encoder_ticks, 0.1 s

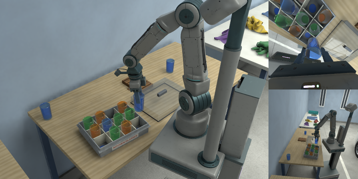R joints 30 5 33 138 -8 46 -13, 342 -5 201, -13 -6 -99, 37 -93 1, 55. Torso joints 600. Base. Camera -216 977 1076, 41 -69 -59, -86 -51 -1
2390,2108,2420,3617,1956,2567,1904,55,600,0,0,2048

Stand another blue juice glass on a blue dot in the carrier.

2352,2115,2441,3639,1963,2539,1961,48,600,0,0,2048
